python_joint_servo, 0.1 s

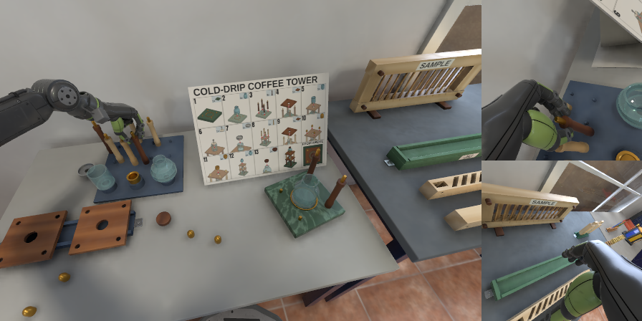R joints 92 64 -54 78 -127 101 -140, 521 -522 1092, -1 0 -100, 76 -64 0, 96, tips 15 -12 123, 21 106 124, 4 106 125, -13 107 122, -28 104 102. L joints 83 58 -89 77 96 -48 -15, 588 337 849, 0 0 -100, -87 50 0, 16, tips 15 -30 125, 24 -61 126, 6 -61 126, -10 -40 66, -21 -39 60. Torso joints 341. Base. Camera 101 1 1307, 66 1 -75, 2 -100 0
right.servo_j([1.602, 1.109, -0.946, 1.366, -2.219, 1.759, -2.442])
right.gripper.move(0.096)
right.move_thumb(0.015, -0.012, 0.123)
right.move_index(0.021, 0.106, 0.124)
right.move_middle(0.004, 0.106, 0.125)
right.move_ring(-0.013, 0.107, 0.122)
right.move_little(-0.028, 0.104, 0.102)
left.servo_j([1.442, 1.019, -1.550, 1.349, 1.683, -0.837, -0.261])
left.gripper.move(0.016)
left.move_thumb(0.015, -0.030, 0.125)
left.move_index(0.024, -0.061, 0.126)
left.move_middle(0.006, -0.061, 0.126)
left.move_ring(-0.010, -0.040, 0.066)
left.move_little(-0.021, -0.039, 0.060)
torso.move(0.341)
base.move(0.000, 0.000, 0.000)

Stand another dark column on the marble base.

left.gripper.move(0.000)
left.move_thumb(0.016, -0.044, 0.120)
left.move_index(0.023, -0.054, 0.124)
left.move_middle(0.006, -0.054, 0.123)
left.move_ring(-0.010, -0.040, 0.063)
left.move_little(-0.020, -0.039, 0.057)
